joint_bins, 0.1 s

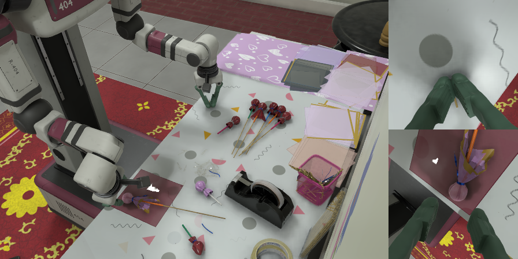R joints -3 -1 101 23 -113 -10, 270 -186 76, -26 38 -89, 22 -87 -44, 37. L joints -14 3 97 7 -80 -52, 263 285 14, 6 -6 -100, -73 -68 0, 0. Torso joints 524. Camera 768 -533 813, -42 59 -69, 85 52 -7

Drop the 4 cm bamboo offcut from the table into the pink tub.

128 128 128 128 128 128 94 125 125 130 125 128 127 0 128
